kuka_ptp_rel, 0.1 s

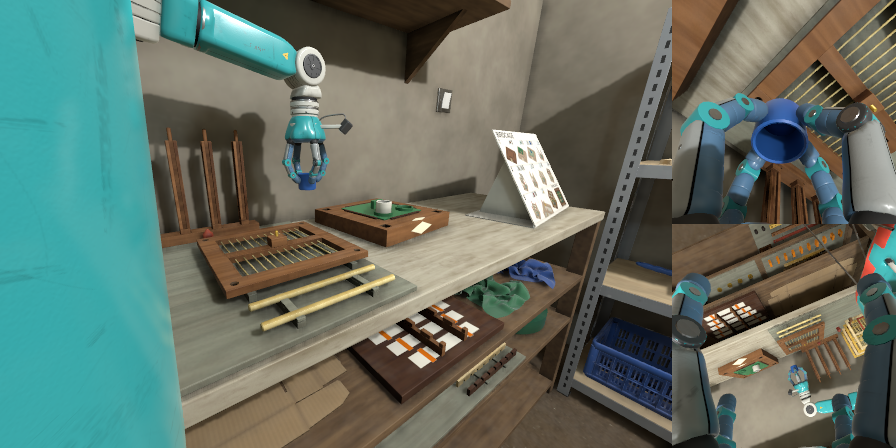R joints 78 80 -46 112 137 -81 -61, 367 -203 295, -15 62 -77, -39 68 62, 126, tips 0 -73 123, 72 0 123, 0 72 123, -72 0 123. L joints 100 98 -108 81 -70 80 -92, 419 602 151, 0 0 -100, 0 -100 0, 34, tips 0 22 123, 25 0 123, 0 -26 123, -22 0 122. Torso joints 377. Base. Head 55 16. Camera 131 77 215, 55 79 -28, 82 -57 0

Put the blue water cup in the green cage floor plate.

R: PTP_REL {A1 0.00, A2 0.10, A3 0.05, A4 0.15, A5 0.05, A6 0.06, A7 0.06}
L: PTP_REL {A1 0.05, A2 0.15, A3 0.01, A4 0.16, A5 -0.05, A6 0.01, A7 0.03}
L: GRIP(18.9)
SET_base({forward 25.2, left 0.0, turn_left -0.01})
